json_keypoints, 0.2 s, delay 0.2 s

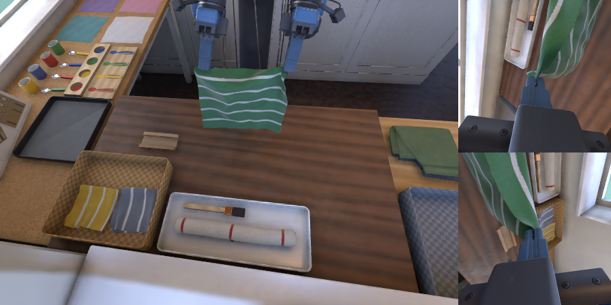R 511 -109 1139, 64 -14 -76, 77 6 64, 2. L 508 111 1138, 64 -14 -76, -77 -5 -64, 2. Base. Camera 987 36 1540, -48 -11 -87, -11 99 -6
{"right": {"points": [434.1, -92.7, 1229.9, 502.1, -109.8, 1131.9, 519.0, -108.5, 1145.9]}, "left": {"points": [431.7, 127.6, 1228.6, 499.7, 110.2, 1130.7, 516.7, 111.4, 1144.8]}, "base": [0.0, 0.0, 0.000]}

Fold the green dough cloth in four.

{"right": {"points": [435.2, -91.5, 1229.6, 503.8, -108.6, 1132.2, 519.3, -107.5, 1144.9]}, "left": {"points": [432.6, 128.7, 1228.1, 501.4, 111.2, 1130.8, 516.8, 112.3, 1143.6]}}
